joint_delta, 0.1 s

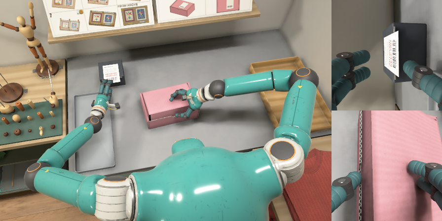R joints 82 59 -92 113 72 -25 69, 449 -31 884, 25 63 -73, 93 5 36, 62, tips 0 -39 145, 12 33 146, -12 46 147. L joints 39 61 -56 96 -42 -22 111, 612 250 885, 92 -33 -21, -20 7 -98, 40, tips 0 29 145, 12 -28 146, -12 -28 147. Torso joints 484. Base. Camera -192 150 1944, 51 -11 -85, -20 -98 1

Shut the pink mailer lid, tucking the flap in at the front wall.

R520490483470651492404505t500496500i500504500m500500499 L498453522435463534511491t500495500i500505500m500505500 B500500500
